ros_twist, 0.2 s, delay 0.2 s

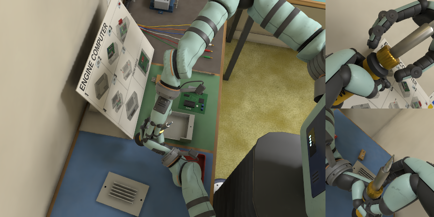R 488 -48 991, 4 4 -100, 29 96 5, 37, tips 13 15 104, 18 64 106, 3 64 105. L 520 -88 962, 31 -91 26, -92 -36 -17, 0, tips 12 -43 99, 17 -32 100, 4 -37 102. Base. Camera 458 321 1736, 3 -51 -86, -98 -17 6

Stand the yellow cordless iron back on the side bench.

right_twist: {linear: {x: -0.003, y: 0.009, z: 0.000}, angular: {x: -0.91, y: 0.14, z: 1.89}}
right_gripper: {position: 0.032}
right_thumb: {thumb_x: 0.000, thumb_y: -0.014, thumb_z: 0.000}
right_index: {index_x: 0.000, index_y: 0.000, index_z: 0.000}
right_middle: {middle_x: -0.005, middle_y: -0.006, middle_z: 0.000}
left_twist: {linear: {x: 0.000, y: 0.000, z: 0.000}, angular: {x: 0.00, y: 0.00, z: 0.00}}
left_gripper: {position: 0.000}
left_thumb: {thumb_x: 0.000, thumb_y: 0.000, thumb_z: 0.000}
left_index: {index_x: 0.000, index_y: 0.000, index_z: 0.000}
left_middle: {middle_x: 0.000, middle_y: 0.000, middle_z: 0.000}
cmd_vel: {linear: {x: 0.000, y: 0.000}, angular: {z: 0.00}}
